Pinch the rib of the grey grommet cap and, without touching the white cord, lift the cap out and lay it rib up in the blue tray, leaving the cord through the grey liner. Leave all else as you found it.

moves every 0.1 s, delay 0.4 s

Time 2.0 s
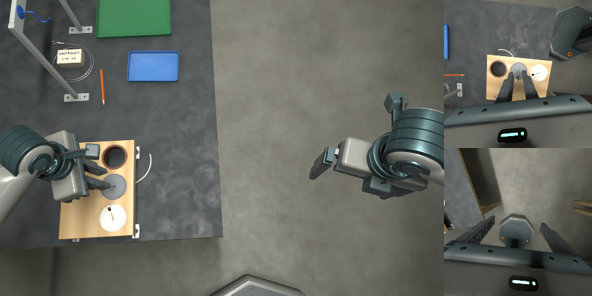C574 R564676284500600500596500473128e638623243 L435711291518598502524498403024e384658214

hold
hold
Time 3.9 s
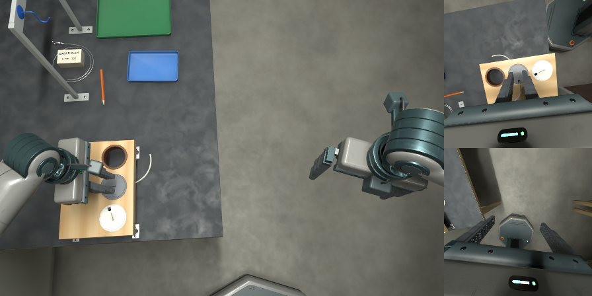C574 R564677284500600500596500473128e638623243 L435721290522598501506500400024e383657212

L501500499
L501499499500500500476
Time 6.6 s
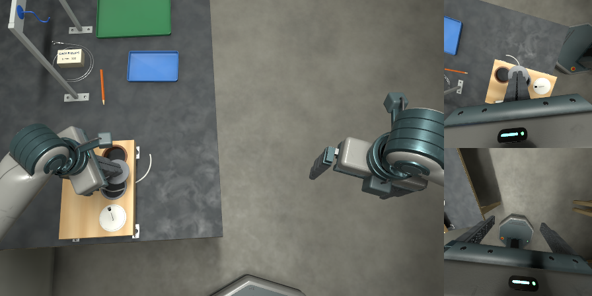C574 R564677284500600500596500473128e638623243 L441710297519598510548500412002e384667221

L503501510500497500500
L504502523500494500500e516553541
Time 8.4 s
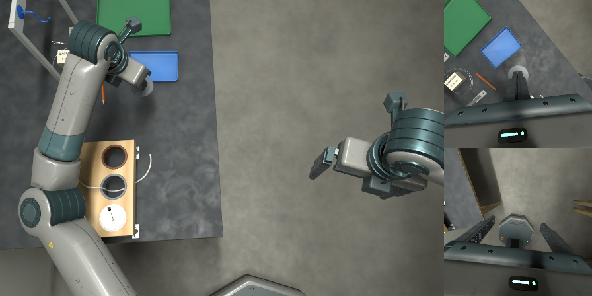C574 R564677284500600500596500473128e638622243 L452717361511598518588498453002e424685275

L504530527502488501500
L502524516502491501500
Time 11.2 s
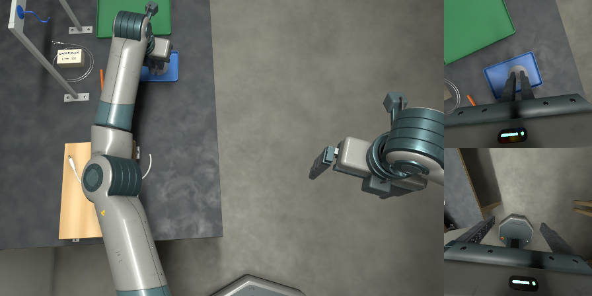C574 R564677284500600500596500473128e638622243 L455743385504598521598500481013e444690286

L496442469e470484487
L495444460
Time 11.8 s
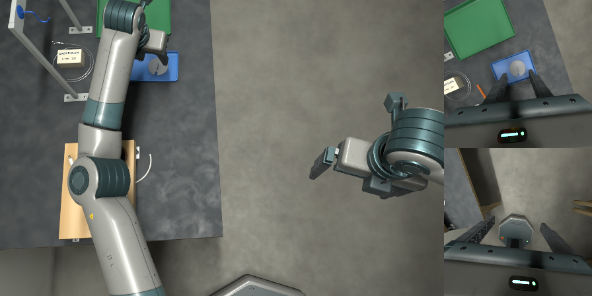C574 R564677284500600500596500473128e638622243 L454726379504597522598500481060e439685284

hold
hold
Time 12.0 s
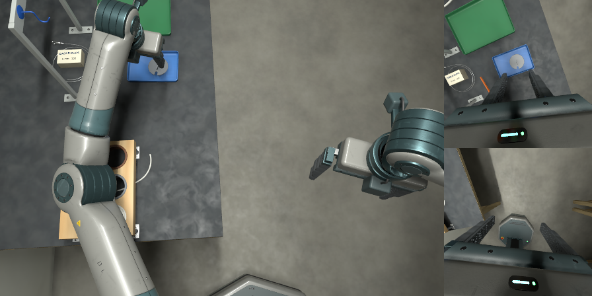C574 R564677283500600500596500473128e638622243 L453718373504597522598500481060e433684281

hold
hold
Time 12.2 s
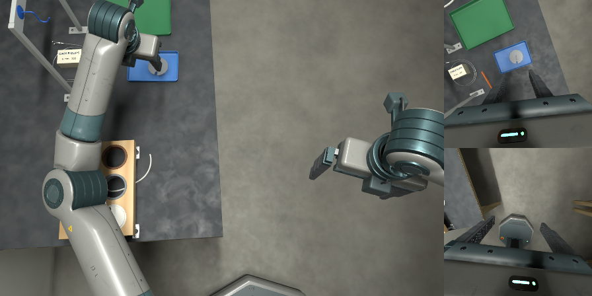C574 R564676283500600500596500473128e638623243 L453714368504597522598500481060e429683279

hold
hold
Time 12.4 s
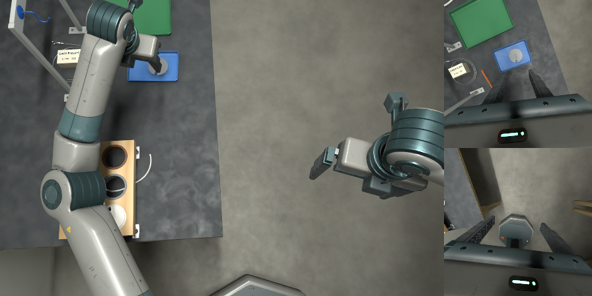C574 R564677284500600500596500473128e638623243 L453713368504598522598500481060e428683278

hold
hold
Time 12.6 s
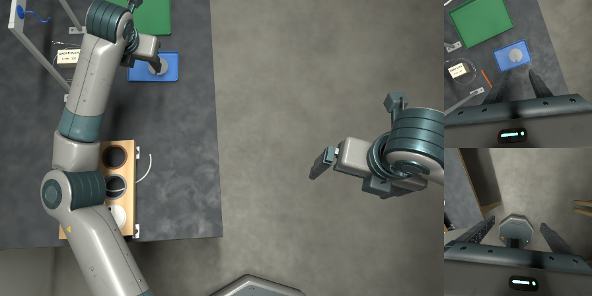C574 R564677284500600500596500473128e638623243 L453713367504598521598500481060e428683278

hold
hold
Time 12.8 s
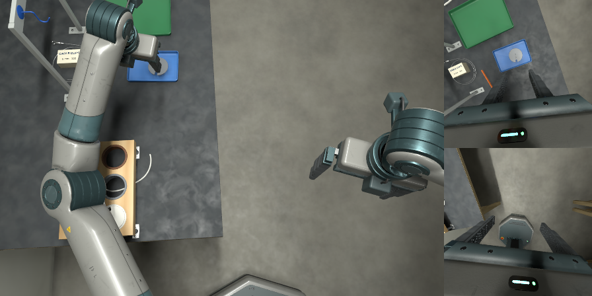C574 R564677284500600500596500473128e638623243 L453713367504598521598500481060e428683278

hold
hold
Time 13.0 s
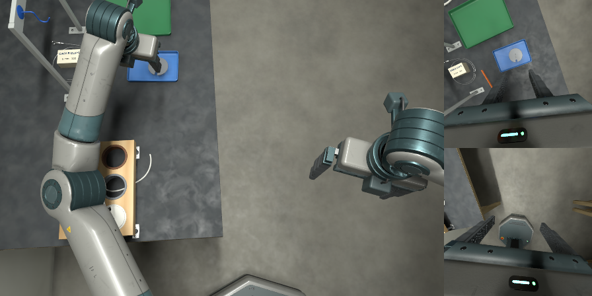C574 R564677284500600500596500473128e638623243 L453713367504598521598500481060e428683278

hold
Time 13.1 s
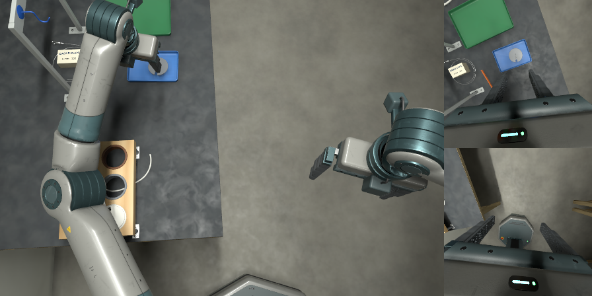C574 R564677284500600500596500473128e638623243 L453713367504598521598500481060e428683278

hold
hold
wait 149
done
